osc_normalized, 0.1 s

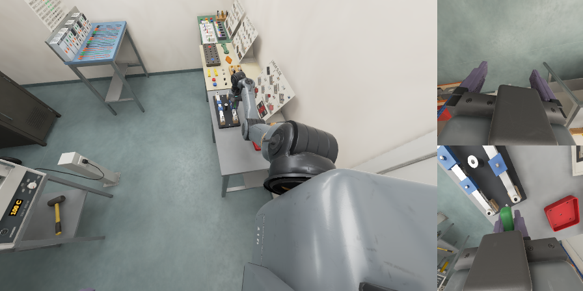R 226 -798 1024, 0 1 -100, -100 -6 0, 20. L 579 275 1051, 0 0 -100, 0 -100 0, 94. Base. Head -77 60. Camera 174 -65 1754, 11 -49 -87, -98 -22 0

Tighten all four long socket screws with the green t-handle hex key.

[0.082, 0.034, 0.002, -0.001, 0.001, 0.110, 1.00, 0.000, 0.000, 0.000, 0.000, 0.000, 0.000, -1.00, 0.000, 0.000, 0.000, 0.000, 0.000]
